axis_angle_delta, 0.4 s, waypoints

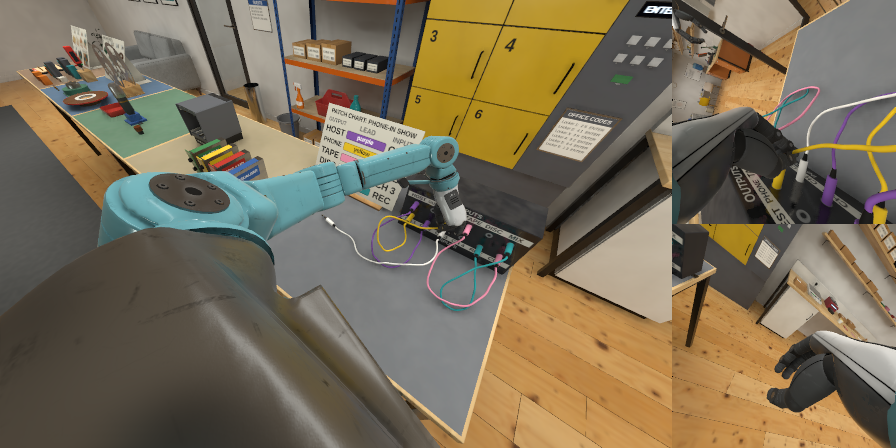R 426 -403 1124, 0 0 -100, 100 0 0, 24, tips 15 27 124, 23 66 125, 7 67 125. L 566 226 977, 32 10 -94, 16 97 15, 0, tips 17 -44 122, 26 -48 125, 6 -56 125. Base. Head 55 48. Camera 84 63 1449, 39 54 -74, 82 -58 0

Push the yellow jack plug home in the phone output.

right position: 0.2 0.1 0.0; rotation: -0.23 0.97 0.01 0.1; gripper: 2.5; thumb: 0.0 0.0 0.0; index: 0.0 0.0 0.0; middle: 0.0 0.0 0.0
left position: 1.1 0.3 0.2; rotation: -0.01 -0.85 0.53 0.9; thumb: 0.1 -2.1 -1.1; index: -0.7 1.4 -0.6; middle: 0.0 1.3 -0.6
base: 0.0 0.0 0.0
head: -0.1 0.0
